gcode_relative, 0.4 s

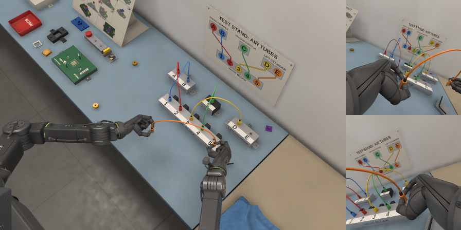R 726 -84 144, 31 84 -46, 94 -34 0, 3, tips 14 27 90, 15 49 91, 6 38 54, -8 36 49, -19 34 44. L 607 113 156, 45 -77 -46, -86 -50 0, 3, tips 14 -28 90, 16 -49 91, 5 -38 54, -9 -35 49, -18 -34 44. Base. Camera 251 -354 1235, 36 37 -86, 70 -71 -1

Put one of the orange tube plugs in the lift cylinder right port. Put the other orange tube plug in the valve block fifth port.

T1 G91 G1 X0.1 Y-0.3 Z0.0 A0.0 B0.0 C0.0 S0.0
T2 G91 G1 X-0.4 Y-0.2 Z0.3 A0.0 B0.0 C0.0 S0.0
M100 (base) 49.3 -90.4 5.8
